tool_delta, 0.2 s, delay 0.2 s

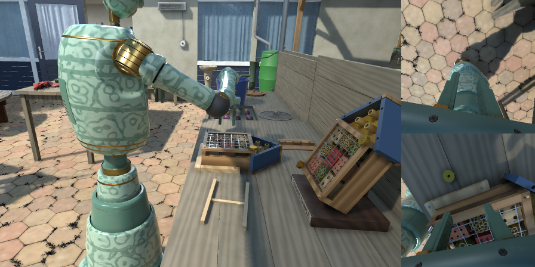R 127 378 1203, 0 100 -1, 97 0 -23, 52. L -235 352 1537, 0 100 -1, 88 0 -47, 29. Base. Camera 514, 0 34 94, 100 -1 0

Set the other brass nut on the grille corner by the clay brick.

R540473502499500466500 L500500500 B500500500
